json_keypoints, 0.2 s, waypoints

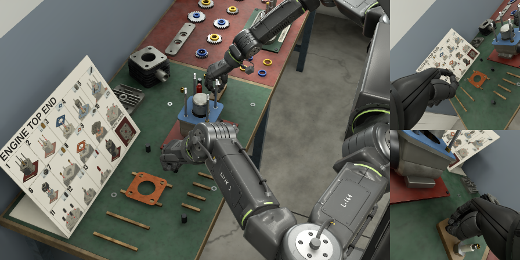R 553 -244 840, 0 0 -100, 87 49 0, 3, tips 14 31 104, 20 44 104, 5 49 106, -8 34 51, -17 33 46. L 457 283 1072, -1 0 -100, -96 27 1, 0, tips 28 -65 79, 24 -92 102, 5 -34 54, -8 -32 49, -18 -32 46. Base. Camera 170 928 1954, 25 -64 -73, -93 -37 1
{"right": {"points": [553.1, -243.9, 959.6, 543.5, -249.3, 839.6, 563.5, -238.0, 839.6], "thumb": [13.5, 30.9, 104.0], "index": [19.8, 44.1, 104.4], "middle": [5.1, 48.9, 105.7], "ring": [-7.8, 33.7, 50.5], "little": [-17.5, 33.0, 46.1]}, "left": {"points": [457.6, 282.9, 1191.8, 447.2, 286.1, 1071.9, 466.4, 280.7, 1071.7], "thumb": [28.0, -65.1, 78.8], "index": [24.2, -92.4, 101.6], "middle": [4.5, -34.1, 53.9], "ring": [-8.1, -31.7, 49.2], "little": [-18.1, -31.5, 46.1]}, "base": [0.0, 0.0, 0.000]}

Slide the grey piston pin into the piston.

{"right": {"points": [553.0, -243.8, 959.7, 544.7, -248.5, 839.7, 562.1, -238.7, 839.8], "thumb": [12.6, 38.9, 101.0], "index": [19.2, 42.9, 104.1], "middle": [5.1, 41.9, 102.7], "ring": [-7.8, 33.7, 48.9], "little": [-17.3, 32.9, 44.5]}, "left": {"points": [457.5, 282.9, 1191.8, 447.0, 286.1, 1071.9, 466.3, 280.7, 1071.7], "thumb": [28.0, -65.1, 78.7], "index": [24.2, -93.1, 101.7], "middle": [4.5, -34.1, 53.8], "ring": [-8.0, -31.2, 49.3], "little": [-18.0, -31.5, 46.1]}, "base": [-0.1, 0.1, 0.000]}
